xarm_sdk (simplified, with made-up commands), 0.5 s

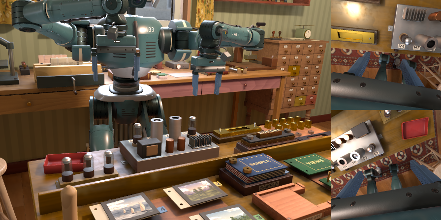R 465 -121 957, 0 0 -100, 0 -100 0, 110. L 418 198 890, 0 0 -100, 5 -100 0, 72. Camera 1402 -241 1142, -92 27 -29, 27 96 4
right.set_servo_cartesian([464.9, -121.2, 957.3, 180.0, 0.0, 0.0])
right.set_gripper_position(850)
left.set_servo_cartesian([417.8, 197.5, 889.7, -180.0, 0.1, 2.7])
left.set_gripper_position(558)

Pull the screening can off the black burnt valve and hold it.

right.set_servo_cartesian([465.1, -121.3, 957.2, 180.0, 0.0, 0.0])
left.set_servo_cartesian([459.1, 101.7, 867.3, -180.6, -0.5, 9.2])
left.set_gripper_position(403)
